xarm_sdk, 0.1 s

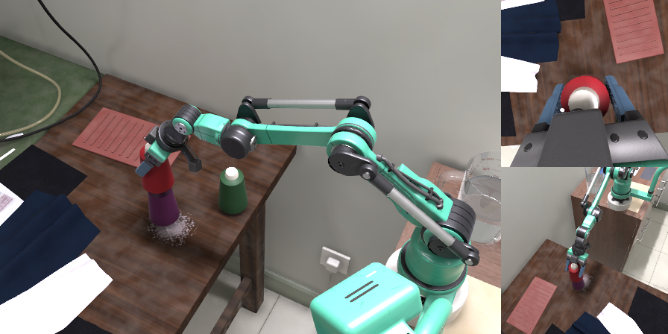R 552 15 935, 54 1 -84, 3 -100 0, 54. Camera 15 611 1825, 31 -57 -76, -89 -46 -1
arm.set_servo_cartesian([552.1, 15.2, 935.2, 179.8, -32.9, 1.7])
arm.set_gripper_position(607)

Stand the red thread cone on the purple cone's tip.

arm.set_servo_cartesian([552.2, 15.2, 934.3, 179.9, -32.9, 1.6])
arm.set_gripper_position(797)
